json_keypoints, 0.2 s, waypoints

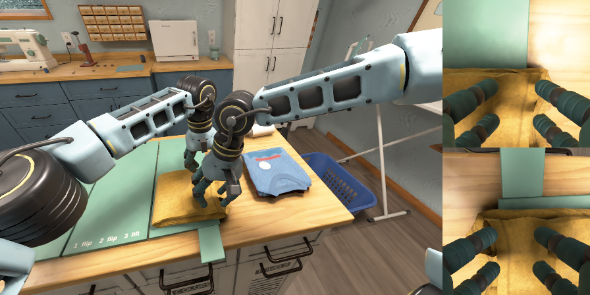R 398 -89 904, 2 22 -98, 9 97 22, 31, tips 18 -24 131, 19 23 131, -19 24 131, -19 -24 131. L 511 -95 899, -1 -3 -100, -9 -100 3, 32, tips 18 24 131, 19 -24 131, -19 -24 131, -19 24 131. Base. Camera 137 -27 1253, 76 -24 -60, -30 -95 0
{"right": {"points": [395.7, -115.2, 1021.3, 396.2, -113.6, 898.6, 400.8, -63.8, 910.0], "thumb": [18.5, -24.1, 130.8], "index": [18.6, 23.4, 130.6], "middle": [-18.6, 23.5, 131.0], "ring": [-18.6, -23.8, 130.7]}, "left": {"points": [511.7, -91.7, 1018.9, 508.8, -120.6, 899.6, 513.3, -69.3, 898.2], "thumb": [18.3, 24.1, 131.0], "index": [18.6, -23.7, 131.3], "middle": [-18.6, -23.9, 131.2], "ring": [-18.6, 24.2, 130.9]}, "base": [0.0, 0.0, 0.000]}

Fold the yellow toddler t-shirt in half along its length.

{"right": {"points": [388.8, -132.8, 1023.8, 390.7, -115.9, 902.3, 396.0, -68.0, 919.9], "thumb": [18.5, -24.2, 130.7], "index": [18.6, 23.6, 130.6], "middle": [-18.6, 24.0, 130.6], "ring": [-18.6, -23.9, 130.6]}, "left": {"points": [511.4, -94.0, 1022.3, 508.5, -119.4, 902.2, 513.5, -67.7, 902.4], "thumb": [18.3, 24.2, 130.9], "index": [18.6, -24.0, 131.4], "middle": [-18.6, -24.1, 131.1], "ring": [-18.6, 24.3, 130.8]}, "base": [0.0, 0.1, 0.000]}
